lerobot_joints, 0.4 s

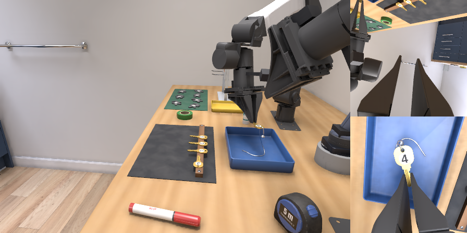R joints 43 -3 118 60 75 109, 212 -41 93, -11 24 -96, 90 43 0, 7. L joints 42 -51 125 51 86 -3, 209 151 220, 56 -60 -57, 73 68 0, 21. Camera 304 579 328, 19 -91 -36, -98 -20 0
{"right_j1.pos": 43.4, "right_j2.pos": -2.8, "right_j3.pos": 117.9, "right_j4.pos": 60.0, "right_j5.pos": 75.3, "right_j6.pos": 108.5, "right_grip.pos": 9, "left_j1.pos": 42.1, "left_j2.pos": -50.6, "left_j3.pos": 125.1, "left_j4.pos": 50.5, "left_j5.pos": 85.8, "left_j6.pos": -2.9, "left_grip.pos": 27}

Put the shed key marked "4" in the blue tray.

{"right_j1.pos": 48.3, "right_j2.pos": 0.4, "right_j3.pos": 123.7, "right_j4.pos": 52.3, "right_j5.pos": 79.9, "right_j6.pos": 109.0, "right_grip.pos": 0, "left_j1.pos": 39.6, "left_j2.pos": -51.3, "left_j3.pos": 125.1, "left_j4.pos": 51.3, "left_j5.pos": 83.6, "left_j6.pos": -4.3, "left_grip.pos": 27}
